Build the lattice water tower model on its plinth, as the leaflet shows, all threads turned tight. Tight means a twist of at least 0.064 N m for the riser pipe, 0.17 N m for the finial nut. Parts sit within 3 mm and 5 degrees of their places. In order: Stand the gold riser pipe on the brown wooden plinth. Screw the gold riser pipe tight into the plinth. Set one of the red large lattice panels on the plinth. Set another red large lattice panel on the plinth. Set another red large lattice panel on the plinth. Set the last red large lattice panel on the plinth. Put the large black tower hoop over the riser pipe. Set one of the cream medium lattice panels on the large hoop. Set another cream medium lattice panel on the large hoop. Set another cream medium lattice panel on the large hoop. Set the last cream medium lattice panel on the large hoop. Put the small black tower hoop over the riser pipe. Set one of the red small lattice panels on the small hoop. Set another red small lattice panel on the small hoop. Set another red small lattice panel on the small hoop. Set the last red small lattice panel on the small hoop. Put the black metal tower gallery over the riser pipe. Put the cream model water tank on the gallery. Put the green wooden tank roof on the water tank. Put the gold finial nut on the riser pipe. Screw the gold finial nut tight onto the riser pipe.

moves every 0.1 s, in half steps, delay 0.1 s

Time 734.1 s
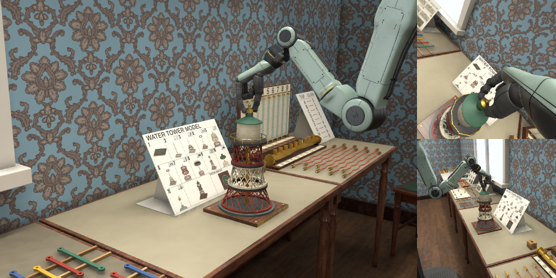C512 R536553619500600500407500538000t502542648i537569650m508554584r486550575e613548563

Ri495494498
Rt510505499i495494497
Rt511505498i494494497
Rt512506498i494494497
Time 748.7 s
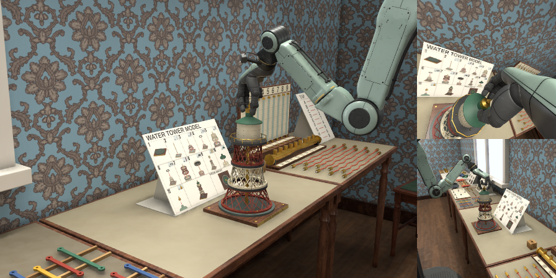C512 R536554619499600501467499594034t519529648i531583650m508583650r487549579e610548557

R502498501500480500500
R500500500500474500500
R500500500500470500500
R500498500500468500500
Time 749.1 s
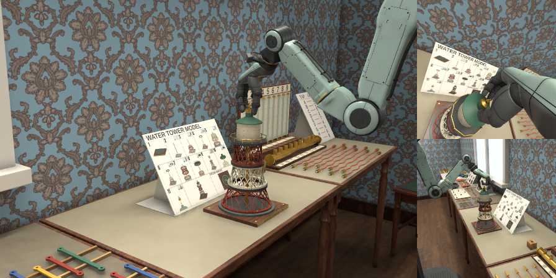C512 R536554619500600500453500588034t519529648i531583649m508583650r486549579e611549557

R499498502499466502500
R500500503499466502500
R502502501500466500500
R500500500500466500500
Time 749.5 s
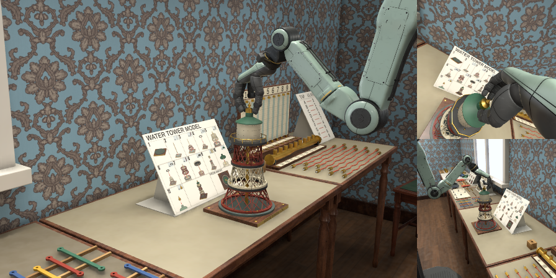C512 R536553619500600500432500573034t519529648i531583649m508583650r486549579e613549558

R500500500500466500500
R500500500500468500500
R500500500499472502500
R500500500499476502500
